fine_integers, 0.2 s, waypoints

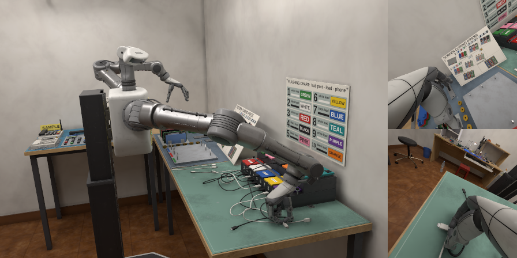R 525 -557 3, 9 -16 -98, -98 15 -11, 0, tips 18 37 121, 20 53 123, 7 47 78, -11 44 69. L 356 448 333, 0 0 -100, -100 0 0, 104, tips 9 10 133, 25 -112 135, 6 -113 135, -11 -113 131. Base. Camera -5 -1508 633, 22 95 -24, 97 -24 -5
52526,-55685,314,20043,-23574,2718,0,1756,3729,12143,2021,5326,12251,713,4683,7758,-1076,4397,6888,35581,44811,33288,22210,-22208,-34,10370,877,993,13308,2487,-11245,13485,648,-11259,13531,-1136,-11323,13129,0,0,0

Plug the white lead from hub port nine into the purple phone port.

52423,-55686,199,20051,-23538,2675,0,1827,4196,12021,2078,5038,12066,713,4683,7458,-1077,4397,6588,35577,44803,33295,22221,-22218,-25,10370,877,992,13309,2491,-11245,13485,648,-11259,13531,-1139,-11323,13130,11,-1,-1
